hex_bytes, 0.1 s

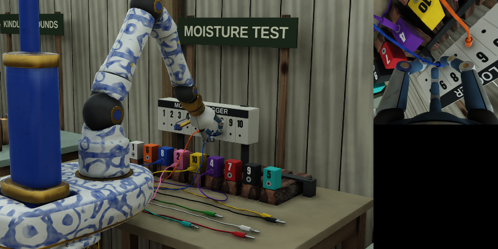R 96 386 1930, 39 68 62, 21 -72 66, 19, tips 0 -18 147, 17 9 147, -14 6 146. Base. Camera 1364, 0 18 98, 100 -1 0

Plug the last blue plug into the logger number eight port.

8087F47F17627B081ADC4800800800800800800800800800800800800
